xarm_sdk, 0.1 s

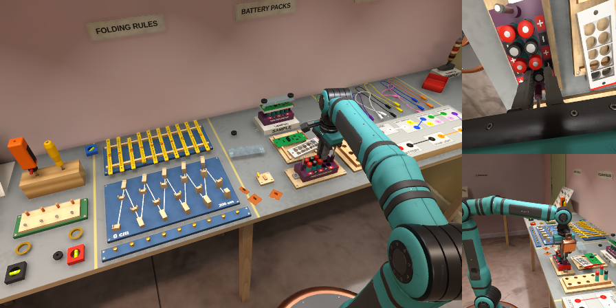R 418 -327 81, 1 -1 -100, 91 -41 1, 16. Camera 63 454 809, 54 -51 -67, -69 -72 -2
arm.set_servo_cartesian([417.8, -326.9, 80.8, 179.3, 0.3, 65.6])
arm.set_gripper_position(122)

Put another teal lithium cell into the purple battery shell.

arm.set_servo_cartesian([418.2, -326.3, 80.6, 179.4, 0.3, 65.6])
arm.set_gripper_position(200)
